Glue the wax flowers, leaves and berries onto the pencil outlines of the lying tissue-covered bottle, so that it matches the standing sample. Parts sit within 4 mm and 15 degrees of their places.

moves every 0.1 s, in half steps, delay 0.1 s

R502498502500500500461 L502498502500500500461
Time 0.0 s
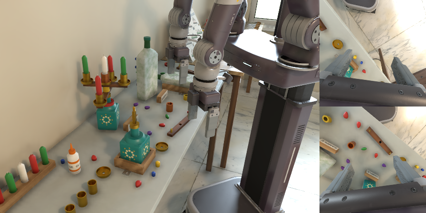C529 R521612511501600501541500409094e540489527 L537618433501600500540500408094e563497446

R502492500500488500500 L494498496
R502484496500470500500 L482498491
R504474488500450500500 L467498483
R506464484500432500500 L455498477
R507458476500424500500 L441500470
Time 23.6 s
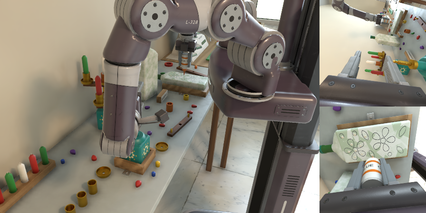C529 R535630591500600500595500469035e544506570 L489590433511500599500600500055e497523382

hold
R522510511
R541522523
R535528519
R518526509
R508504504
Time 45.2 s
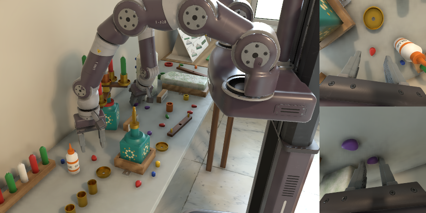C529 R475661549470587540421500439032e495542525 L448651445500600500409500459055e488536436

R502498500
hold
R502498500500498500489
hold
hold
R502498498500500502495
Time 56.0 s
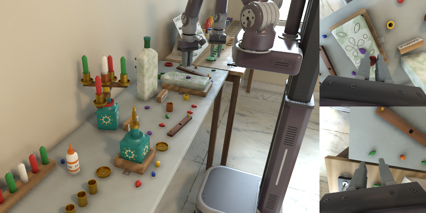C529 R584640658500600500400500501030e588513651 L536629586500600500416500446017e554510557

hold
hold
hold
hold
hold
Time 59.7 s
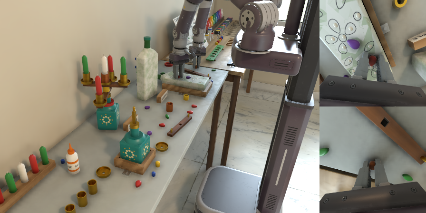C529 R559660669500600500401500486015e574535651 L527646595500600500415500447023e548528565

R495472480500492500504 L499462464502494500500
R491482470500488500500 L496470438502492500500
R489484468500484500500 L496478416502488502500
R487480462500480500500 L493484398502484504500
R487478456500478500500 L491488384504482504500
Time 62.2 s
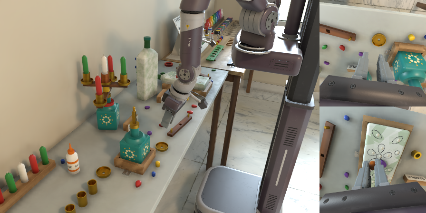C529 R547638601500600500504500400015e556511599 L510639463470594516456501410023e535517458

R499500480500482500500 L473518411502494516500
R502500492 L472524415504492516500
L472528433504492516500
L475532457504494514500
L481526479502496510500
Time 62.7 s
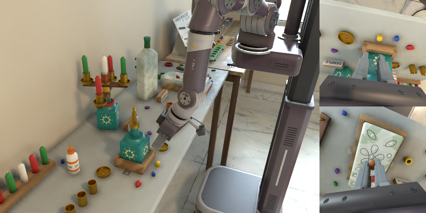C529 R547638597500600500514500401015e556511596 L502646442456588518462500408023e539529445

L492512492500498504500
hold
hold
hold
L502498500
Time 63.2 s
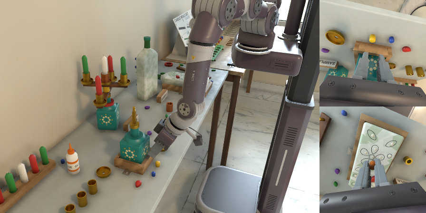C529 R547638597501600500514500401015e556511596 L500649440454587519463500407023e539532444

hold
R502498502
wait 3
R502518504 L504522506
R502536506 L508546510
R502538504500498502500 L508550510
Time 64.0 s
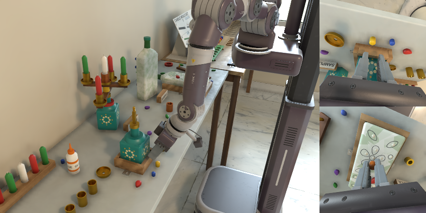C529 R547642598501600500514500401015e555515597 L501654441454587519463500407023e539537444

R502528502 L506540506
R504518502 L504526504
R502512502 L504514502
L502504500
R502506502
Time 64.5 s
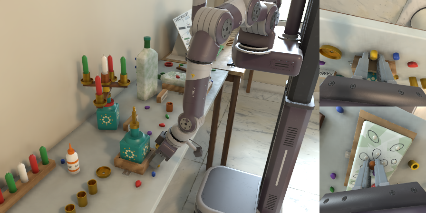C529 R547646598499600500515500401015e556520597 L501661442454587519463500407023e538543443

hold
hold
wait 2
L502498504
hold
L502496504
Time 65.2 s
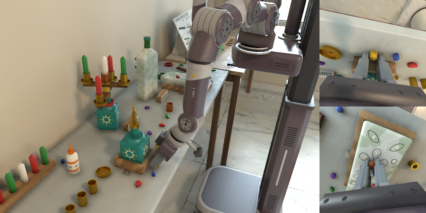C529 R547646598499600500515500401015e557520597 L501661442454587519463500407023e538543443

hold
hold
L500498502
R502506502500500498510 L500498502500500500488
R502506502500500498506
hold
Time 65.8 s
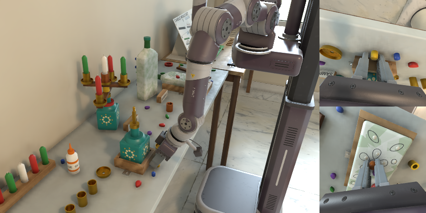C529 R547647598499600500515500401023e556521597 L501661442454587519463500407015e538543443

L502498502500500500495
R502486500 L502488500
R502468500 L502468500500500500495
R498462506 L504448500498500498500
R492470514500502500500 L506436504494500492500
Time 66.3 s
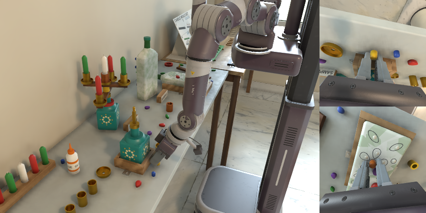C529 R547643598500600500515500401021e557516597 L501657442454587518463500407015e538537444

R487480522 L506430508490500488500
R481488527 L508430514488500484500
R477490531 L511432520486498484500
R475492533500502500500 L513436526484498484500
R475494537 L515442530486500486500
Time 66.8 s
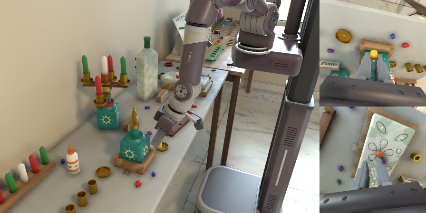C529 R541639605500600500514500401021e557513603 L503638445465593507464493407015e537515455

R471496539500502500500 L513450532488500488500
R467496543 L513460532488500490500
R463498549500504500500 L511468530490500492500
R459500551 L509472526492500494500
R460502553500502502500 L511476526492500494500
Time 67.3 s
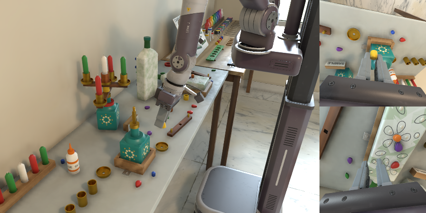C529 R532638616501600500511500401021e556516610 L505627452474596496463486408015e538504468

R460506553500502502500 L511478526492500496500
R460508555502504502500 L511478526492500498500
R460512553 L509478528494500498500
R461516551500502500500 L509480528496500498500
R463520547500502500500 L509480530
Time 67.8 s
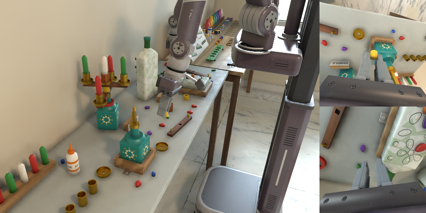C529 R521641629500600500509500400021e554523617 L507621458476597489463481409015e543501477

R469522543500504502500 L509480534
R473522535 L511480542502500502500
R479522529502502502500 L513476552504502502500
R483522525 L516472564504502502500
R485520520502502502500 L518472580506502504500
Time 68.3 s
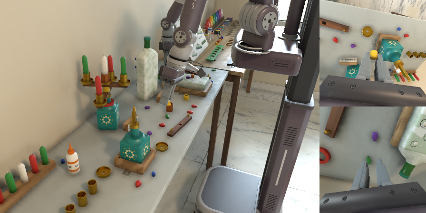C529 R512648641501600500507500400021e552537623 L509615470476596489462481409015e550494488

R490514514 L519470598508506506500
R498504506500502500500 L519470609508512508500
L521476617510516508500
L521480621512518508500
L519486609512516508500
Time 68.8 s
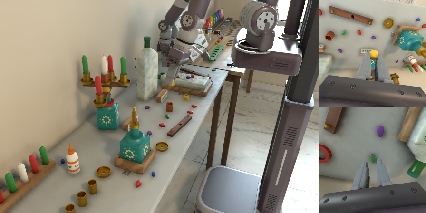C529 R510650643500600500505500400021e551540624 L514607498469595497456483412015e564490503

L514492586512514506500
L512496570510512504500
L510496564508510504500
L512496578510510504500e499496522
L515492604512514506500
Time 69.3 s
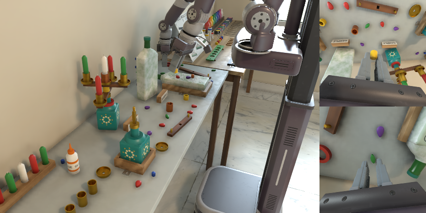C529 R510650643500600500505500400021e551540624 L517606518466594507447487416015e568490507

L516494626516518506500
R502498500 L514492636518518507500
L524508633516518502500
L522512631516518502500
L520516631514516500500
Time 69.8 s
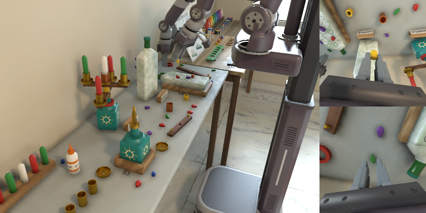C529 R510650643500600500505500400021e551540624 L520606551465590524435495424015e566493520

L520520629514516500500
L516524626512516502500
L513532622510516502500
L511544616508516504500
L507556608504514506500
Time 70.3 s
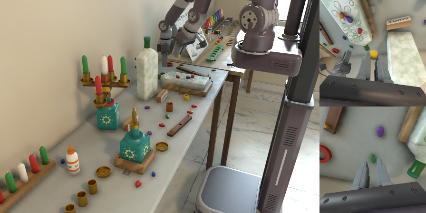C529 R510650643500600500505500400021e551540624 L523614584469588537425501434015e561504539

L501566590500508506500
L498574566500504502500
L495570542
L495558520
L496538506
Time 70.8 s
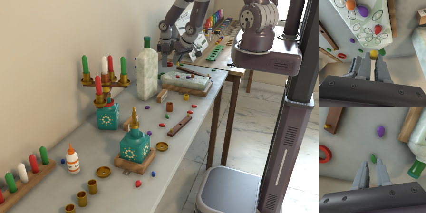C529 R510650643500600500505500400021e551540624 L522633603469587538422500438015e557521555

L498516500
hold
hold
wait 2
R500498496 L500498496
hold
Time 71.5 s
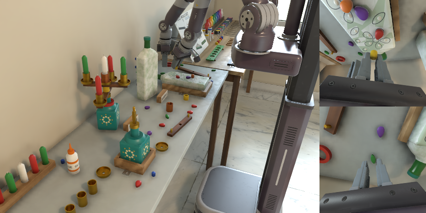C529 R510650643500600500505500400021e551540624 L522636604469587539422500438015e556523555

L500500496
hold
hold
hold
R502522498500496500503 L500518498
R504548500500494500500 L500536498
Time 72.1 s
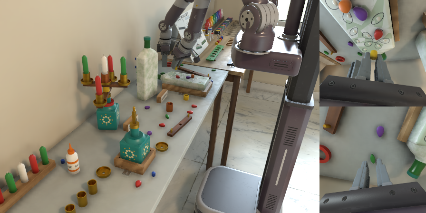C529 R510651643500600500506500400021e551542624 L521637604469587539422500438015e556525556

R504552502500494500500 L500538498
R502540500 L502528498
R502526498 L502518498
R502514498 L502512498
R504506498 L502504498
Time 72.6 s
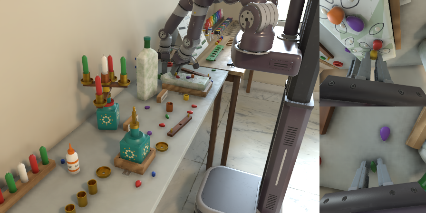C529 R510662643501600500509500400024e551552624 L521646603469587539422500438015e555532557

R502500498 L502500498
hold
hold
hold
R502498498500500500486 L502498498500500500513
hold
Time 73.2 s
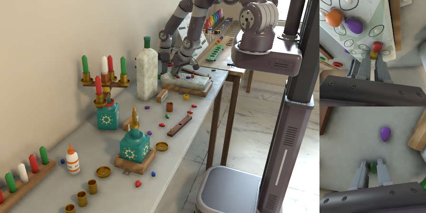C529 R510663643500600500509500400024e551552624 L521646603469587539422500438025e555532557

hold
hold
hold
hold
R500494498 L500496498
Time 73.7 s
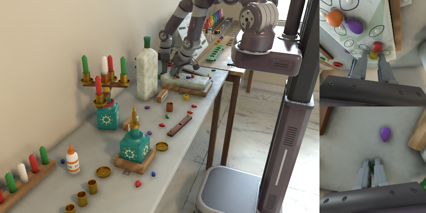C529 R510663643500600500509500400013e551552624 L521646603469587539422500438028e555532558

R500476498500500502495 L500478498
R502458498 L502460492
R506450494500496500500 L501458464498506502500
R512448490500492498500 L498468432496510506500
R521448479500490498500 L497478404492514510500
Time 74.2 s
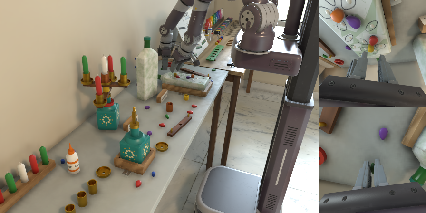C529 R511653643500600500512500401013e551541624 L521638596469587539419497441028e555524552

R533448469500486500500 L499488384490518510500
R543454463500486500500 L500494376484518508500
R549464459500486498500 L502498372478516509500
R553474456500484498500 L500500372474514509500
R555480454500484498500 L498502372472514507500
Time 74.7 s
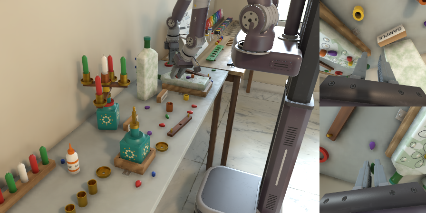C529 R521643634499600500524500403013e554527621 L522636567468589532412484455028e551517540

R555484452500486498500 L498504372472516505500
R555486452500486500500 L496506372472516503500
R557488452500484500500 L496506372472516501500
R557492452500484498500 L496506372470516499500
R555494454500486498500 L496506372470518497500
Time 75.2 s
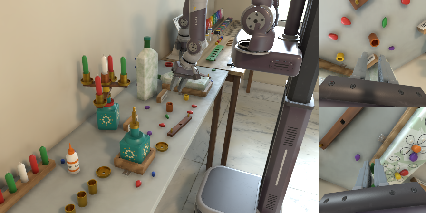C529 R538639620500600501539501408013e559515613 L521638530470594513406473476028e543514520

R555494454498486500500 L494506372472520493500
R557496452498486500500 L494508374476520491500
R557498454500486500500 L492508374478520489500
R557498454500484500500e495490474 L492508374480522487500e493502456
R555496454500484498500 L492508376484522484500
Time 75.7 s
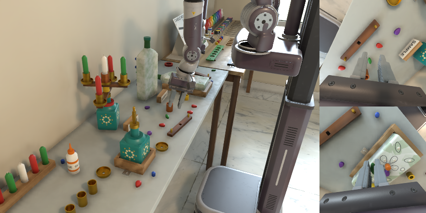C529 R553638608499600500552501414013e560511606 L519640496481598498402481501028e539514498

R551498459500486498500 L489508378491524482500
R545500465500486500500 L487510382493524482500
R529500477500490500500 L489506406496518488500
R516498488498494500500 L490502430500512492500
R514498494498496500500 L490500444500512494500
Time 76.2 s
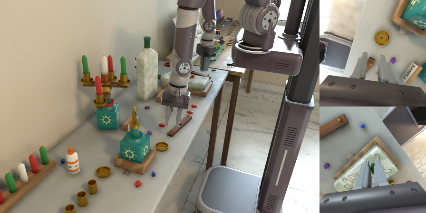C529 R562638599500600500561500420013e560511600 L516642470493600497402494520028e533516479

R512500496 L493500448502512494500
R510500494500498500500 L493500452502510494500
R508498496 L495502460500506496500
L497504468500504498500
L497502472500504498500
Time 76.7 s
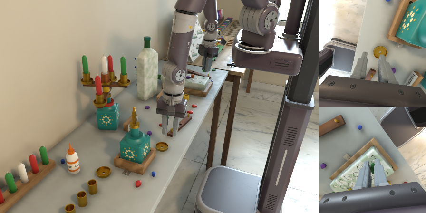C529 R564638598500600500562500421013e560511599 L514643458498600499404498527028e533519470

L495500474500504498500
L495502474500504500500
L495502472500504500500
L495500472500504498500
L493502464502504498500
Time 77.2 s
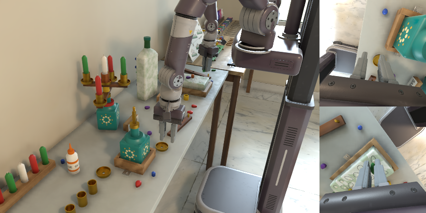C529 R564638598500600500562500421013e560511599 L512644451500600500405500531028e534522466

L480506435
L467510403
L455514393498500500500
L447514397
L440514418
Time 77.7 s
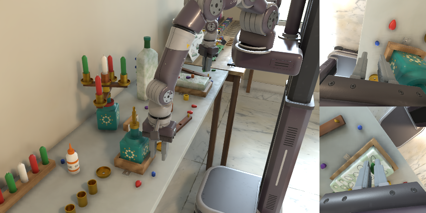C529 R564638598500600500562500421013e560511599 L502648426501600501405500532028e533535454

L438512440
L443510468
L452508489
L472502499
hold
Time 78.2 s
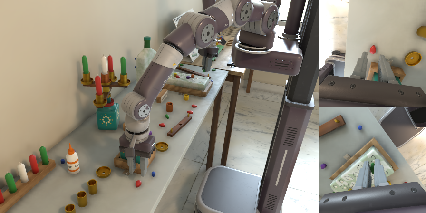C529 R564638598500600500562500421013e560511599 L489651418501600500405501532028e529549453

hold
L502498502
hold
hold
R502500504 L502498504
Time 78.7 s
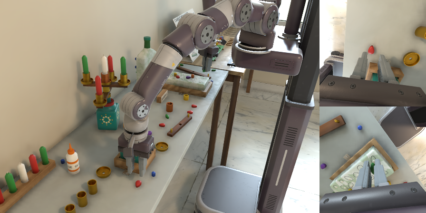C529 R564638598500600500562500421013e560511599 L488651418500600500405500532028e529549453

L504498506
hold
hold
hold
R502520500500498500500 L506522500500498500500
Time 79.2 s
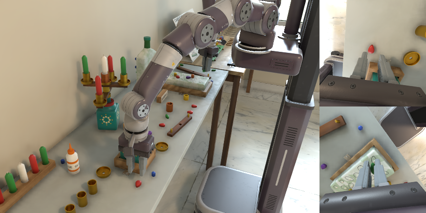C529 R564638599500600500562500421013e560511600 L489651418500600500405500532028e529549453

R504538500 L510546500
R502538500 L508550500
R500530500 L504538500
R502520500 L504526502
R504512500 L504514502
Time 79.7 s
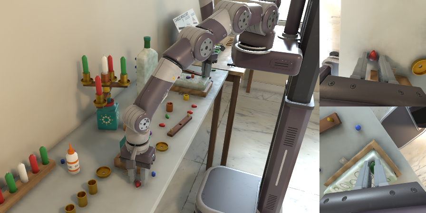C529 R564647598500600500563500422013e556519600 L490662418501600500405500531028e529558453

R504506502
L502498500
hold
hold
R502500502500500500510 L502498502500500500486
hold
